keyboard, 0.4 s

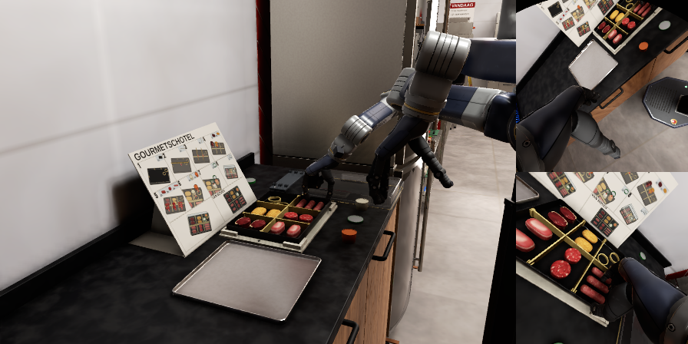R 174 486 1226, 4 100 -1, -91 4 40, 30, tips 14 16 124, 15 79 126, 7 43 74, -10 41 65, -21 39 59. L 274 277 723, 32 93 -20, 79 -37 -48, 96, tips 15 12 123, 21 -106 124, 4 -106 125, -13 -107 122, -28 -104 102. Base. Camera 549, -1 31 95, 100 3 0

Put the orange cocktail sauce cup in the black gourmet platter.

R> d28 s79 q11 j1 z2
